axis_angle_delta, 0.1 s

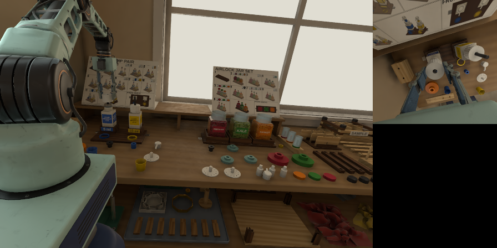R 675 132 1074, 0 -1 -100, -1 -100 1, 49. Base. Camera -259 -239 1289, 94 -5 -35, -2 -100 8

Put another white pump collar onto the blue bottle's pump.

position: 0.0 0.0 -0.5; gripper: 4.0
base: 0.0 0.0 0.0
